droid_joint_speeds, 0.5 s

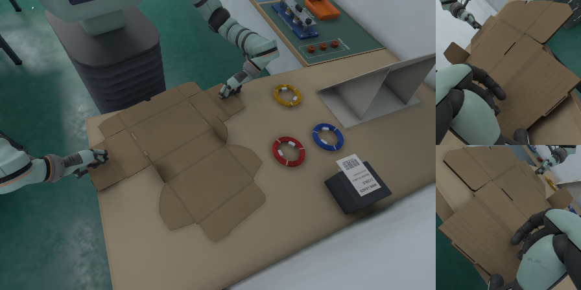R joints 31 48 -16 84 126 -99 -45, 470 -265 6, 0 16 -99, 0 99 16, 27, tips 13 11 91, 13 66 91, 5 37 63. L joints 29 32 -2 87 117 -116 -34, 471 231 6, 0 -16 -99, 0 99 -16, 27, tips 14 -11 91, 13 -66 92, 5 -36 63. Torso joints 227. Base. Camera 855 -199 628, -34 38 -86, 61 79 10

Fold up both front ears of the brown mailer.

[0.30, 0.16, -0.37, 0.39, -0.39, -0.11, 0.70, 0.70, 0.001, 0.002, -0.001, 0.000, 0.000, 0.000, 0.000, 0.000, 0.000, 0.24, 0.15, -0.41, 0.33, -0.25, -0.19, 0.66, 0.84, -0.001, -0.002, -0.001, 0.000, 0.000, 0.000, 0.000, 0.000, 0.000, 0.000, 0.000, 0.000, 0.000]
